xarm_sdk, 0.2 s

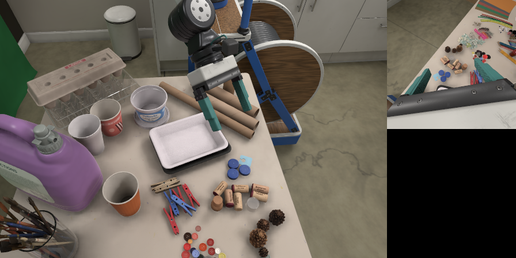R 301 811 233, -35 64 -68, 74 64 21, 105. Camera 424 1192 666, -6 -63 -78, -100 9 1
arm.set_servo_cartesian([300.5, 810.6, 233.2, 162.8, -44.5, 142.8])
arm.set_gripper_position(811)

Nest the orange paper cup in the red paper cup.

arm.set_servo_cartesian([322.9, 819.0, 225.5, 162.5, -47.4, 134.6])
